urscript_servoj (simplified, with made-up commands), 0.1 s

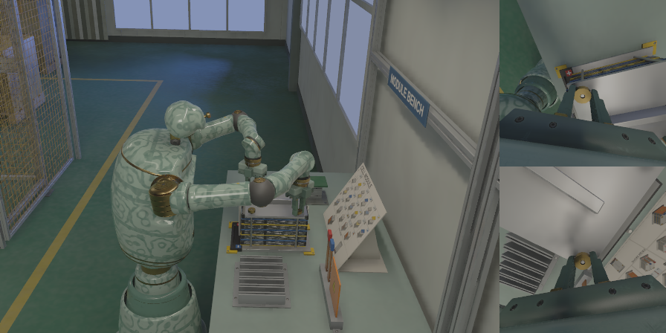R joints 109 11 -95 72 -116 108 -104, 567 -38 184, 0 0 -100, 77 64 0, 27. L joints 108 40 -90 126 -118 110 110, 396 135 184, 0 -1 -100, 86 -51 0, 27. Torso joints 255. Base. Camera 288 -1689 1155, 5 90 -43, 100 -4 2
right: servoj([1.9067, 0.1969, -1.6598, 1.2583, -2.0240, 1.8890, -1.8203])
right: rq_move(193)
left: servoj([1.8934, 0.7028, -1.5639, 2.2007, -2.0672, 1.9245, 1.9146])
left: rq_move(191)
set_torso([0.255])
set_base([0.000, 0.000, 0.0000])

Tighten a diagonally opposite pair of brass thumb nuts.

right: servoj([1.8655, 0.2047, -1.5948, 1.2689, -2.1135, 1.9410, -1.3217])
right: rq_move(255)
left: servoj([1.9491, 0.6960, -1.6239, 2.1989, -2.0202, 1.8726, 1.4234])
left: rq_move(254)
set_base([0.000, 0.000, -0.0002])
